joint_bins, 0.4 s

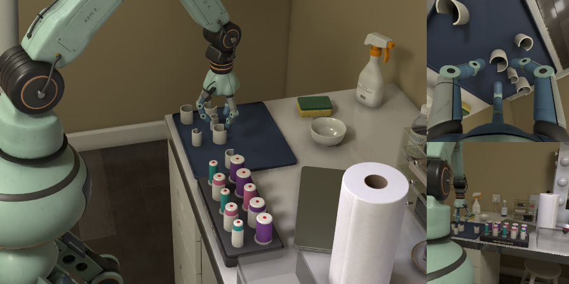R joints -20 35 106 -5 32 -88, 437 168 81, -1 0 -100, -37 93 0, 52, tips 0 -34 147, 29 17 146, -30 17 147. Torso joints 271. Base. Camera 88 -1325 1101, 17 79 -58, 98 -22 0

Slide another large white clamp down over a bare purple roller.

128 144 126 126 114 130 81 128 133 128 125 126 127 132 126 128 128 128 128 128
